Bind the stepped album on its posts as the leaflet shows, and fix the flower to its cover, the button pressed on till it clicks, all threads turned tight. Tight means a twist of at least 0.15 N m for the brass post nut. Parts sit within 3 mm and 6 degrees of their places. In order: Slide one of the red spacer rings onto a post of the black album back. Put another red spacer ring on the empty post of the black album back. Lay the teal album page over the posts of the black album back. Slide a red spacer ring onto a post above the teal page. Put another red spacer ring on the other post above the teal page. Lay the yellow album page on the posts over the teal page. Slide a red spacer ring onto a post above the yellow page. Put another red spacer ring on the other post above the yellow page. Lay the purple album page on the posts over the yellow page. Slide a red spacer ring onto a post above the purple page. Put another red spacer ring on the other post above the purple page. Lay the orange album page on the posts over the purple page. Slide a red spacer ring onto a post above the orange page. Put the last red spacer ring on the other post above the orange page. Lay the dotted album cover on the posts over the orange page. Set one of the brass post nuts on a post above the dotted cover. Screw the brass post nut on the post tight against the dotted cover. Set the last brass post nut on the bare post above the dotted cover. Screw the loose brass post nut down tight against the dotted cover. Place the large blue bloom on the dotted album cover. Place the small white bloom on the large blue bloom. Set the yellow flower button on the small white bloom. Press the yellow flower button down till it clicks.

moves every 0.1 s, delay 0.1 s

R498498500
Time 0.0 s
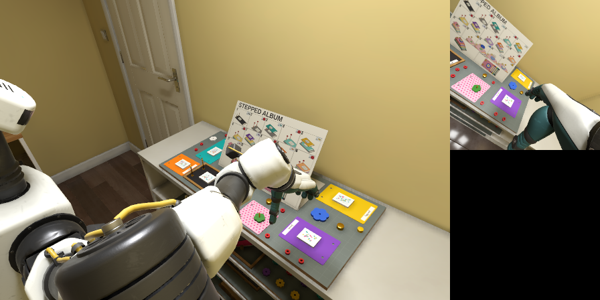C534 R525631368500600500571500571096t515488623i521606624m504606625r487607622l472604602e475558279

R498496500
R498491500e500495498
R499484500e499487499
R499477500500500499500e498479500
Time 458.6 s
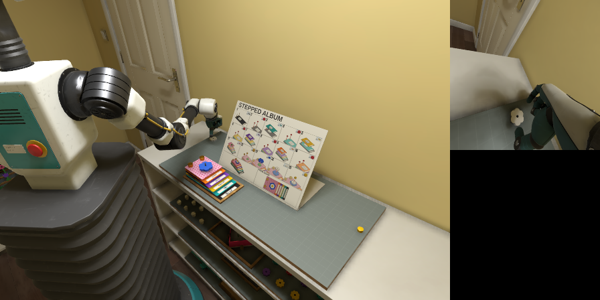C534 R467684553500600499507501600036t516511613i515582614m506543574r490540566l479539559e438627455

hold
hold
R499504500t500505493i501496493
R500511500
R500517500500501500500i501496495
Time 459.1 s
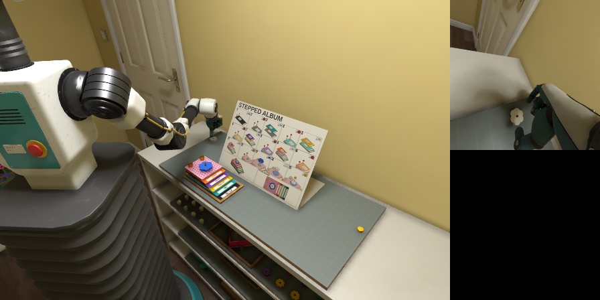C534 R467685553500600499507501600032t516514610i515579610m506543574r490540566l479539559e438626455

R500519500t500501499i500501500
R499516500t501504499i501495499
R499511500501500500500t500502500i500498500
R499507499t501506499i501493498m500500499r500500499l500500499
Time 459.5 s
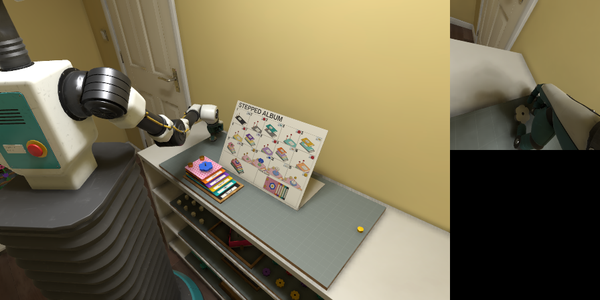C534 R467692553500600499508501600028t516517607i516577608m506543574r490540566l479539559e438625458

R499505498t500499500i500501500m500500501r500500501l501500500
Ri500501500r500500501
Rr500500501l500500501
hold
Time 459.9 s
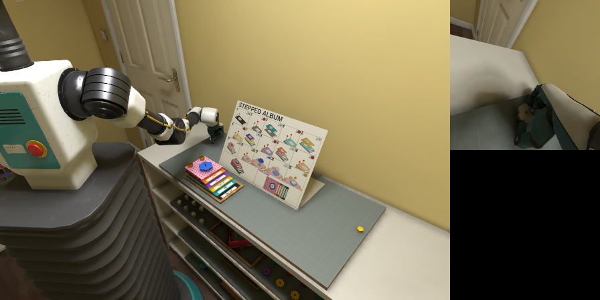C534 R467695553500600500508500600024t516519606i517574607m506543574r490540566l479539559e438624458

Ri499502501
hold
R499499499t500503500i500496501
R499500499t501504500
Ri501495500
Rt501503500i501495500
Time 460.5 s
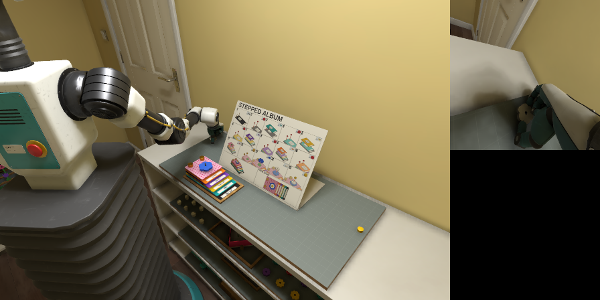C534 R467695554500600500508500600021t517522606i517572607m506543575r490540566l479539560e438624459

hold
Rt499497500i500499500
Rt499500499i500498499m500500498r500500498l500500499
Rt500503499i501496499m500500497r500500497l501500497
Rt500503499m500500497r500500497
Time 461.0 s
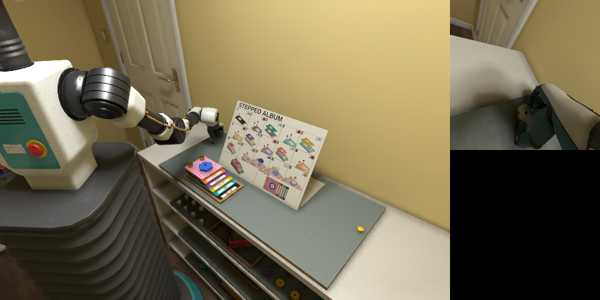C534 R467695553500600500508500600020t516521606i517570607m506543574r490540565l478539559e438624459

R499500498t501504499i501495499m500500497r500500497l501501497
Ri500494499m500500497r500500497l501500497
Rm500500497r500500497l500500498
Rm500500497r500500497l500500498
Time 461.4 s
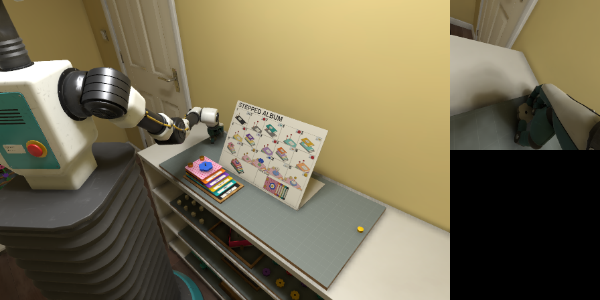C534 R467695553500600500508500600018t517523606i517570607m506543570r490540561l479540555e438624459

Rt499503499m500500497r500500497l500500498
Rm500500497l500501498
hold
Rm500501497r500501498l500501498
R499499498
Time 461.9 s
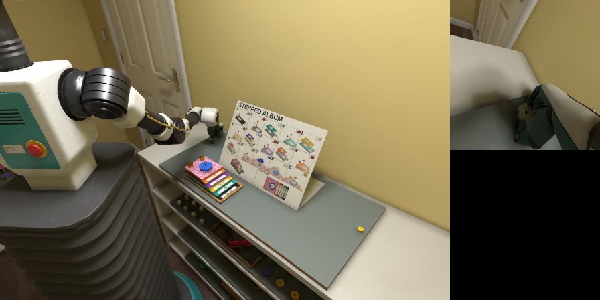C534 R467695553500600500508500600018t517523606i517570607m506543565r490540558l479540553e438624459

R499493498
R499485497m500501499r499502499l500501499
R499475491500501500500
R499471480500502500500
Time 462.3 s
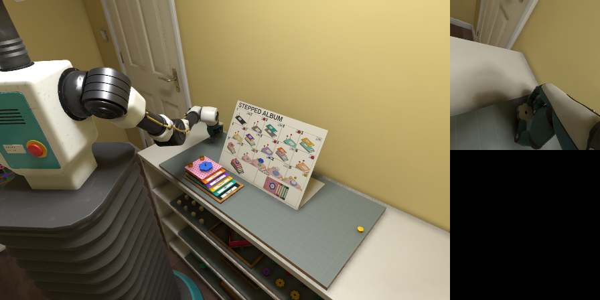C534 R467693553500600500508500600018t517524606i517570608m506544563r490541556l478541551e438625457

R499474467500502500500
R499479459500503500500
R500482452500504500500
R499484445500504500500
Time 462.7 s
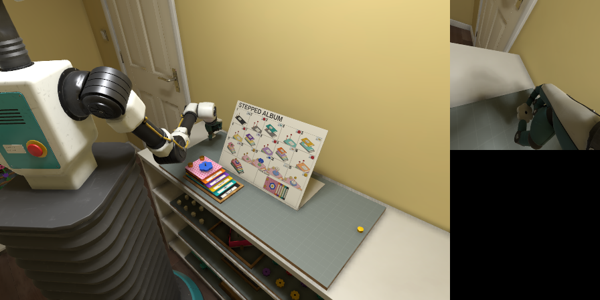C534 R466682539500600500512500599019t517524606i517570608m506545563r490542556l478542551e439638437

R499486438499505500500
R499487435499505500500
R499488435499505500500
R499489435500505500500
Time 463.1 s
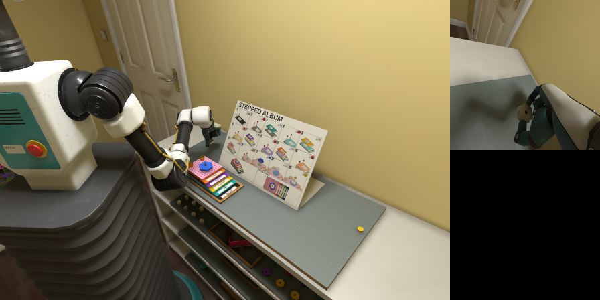C534 R466677517500600500518500598019t517524606i517570608m506545563r490542556l478542551e441644417

R499489437500505501500
R499489440499505501500
R498490447499504500500
R498491457499503500500
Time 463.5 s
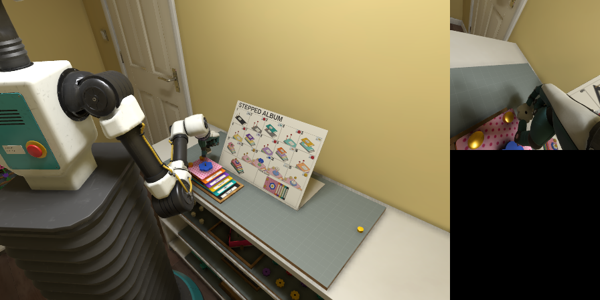C534 R464673491500600501525499597019t517524606i517570608m506545563r490542556l478542551e449641389

R499492467
R499494477499501500500
R499496487
R499498495
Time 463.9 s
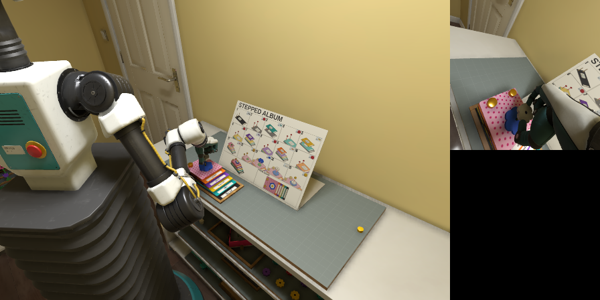C534 R464669475500600500529500596019t517524606i517570608m506545563r490542556l478542551e459632371

hold
hold
hold
hold
hold
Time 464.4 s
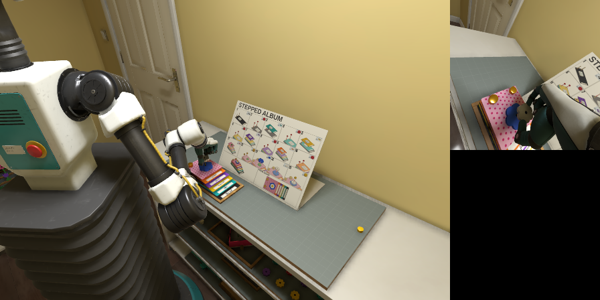C534 R464669474500600500529500596019t517524606i517570608m506545563r490542556l478542551e459631371

R499500503
hold
Rt498503499i501493497r500501500
hold
hold
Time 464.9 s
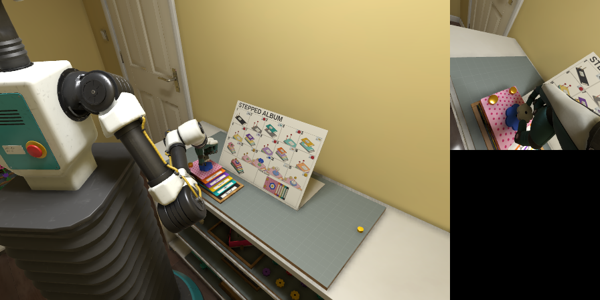C534 R464670474500600500529500596019t517524606i517570608m506545563r490542556l478542551e459631372

R499500501
R498502501
R498504501
R498504501501499500500
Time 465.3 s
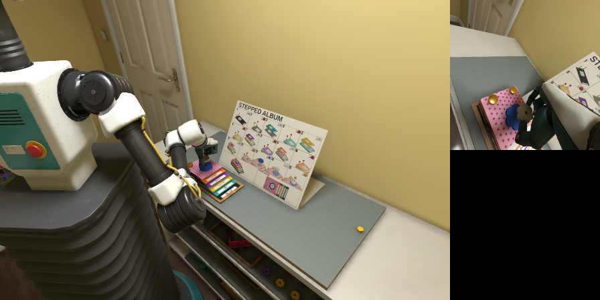C534 R464670474500600500529500596019t516524606i517570608m506545563r490543556l478542551e458632372

R499505501
R499505501
R499505501
R499504502
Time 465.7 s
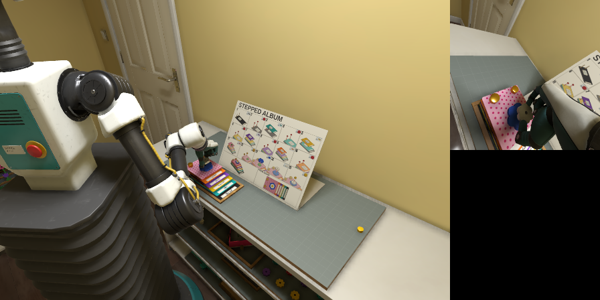C534 R464673474500600500528500596019t516524606i517570607m506545563r490543556l478542551e457632371

R499504502
R499505501
R499505501
R499505500t500503499i501494498
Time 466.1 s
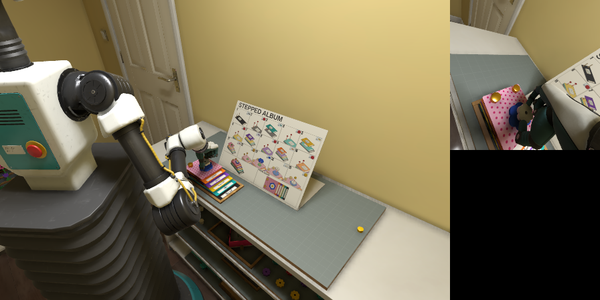C534 R464675475500600501528499596019t516523606i517569607m506545563r490543556l478542551e455633371

R499505501
R499505501
R499504501
hold
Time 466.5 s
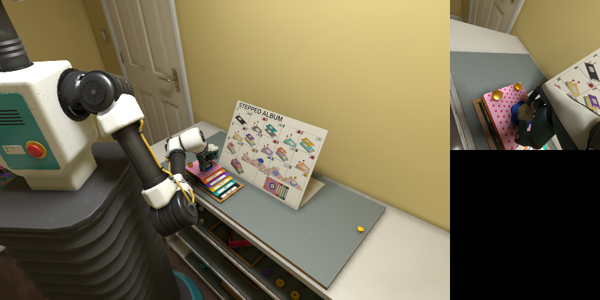C534 R464678475500600501528499596019t516523606i517569607m506545563r490543556l478542551e453634371

hold
hold
Rt500502500i501496499
Rt500501500i500499500
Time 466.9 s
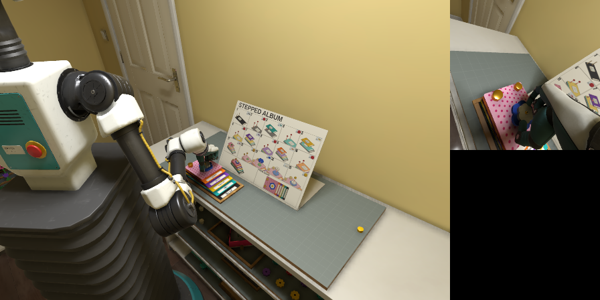C534 R464678475500600501528499596019t516523606i517569607m506545563r490543556l478542551e453634371

R499499501t500498500i500502500
Rt499496500i499504500
Rt498495500i499505500
Rt499497500
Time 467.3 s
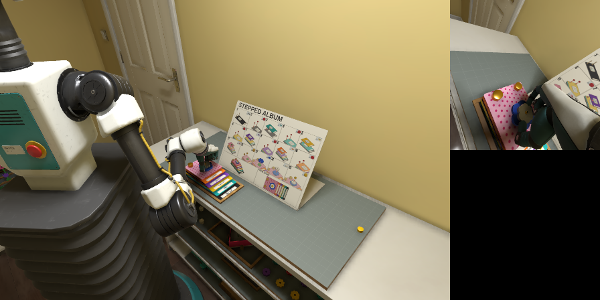C534 R464678474500600501528499596022t516521606i517571607m506545563r490543556l478542551e453634371

Rt500498500
R498497501
R498491501
R499486501m500499503r500499502l500499501
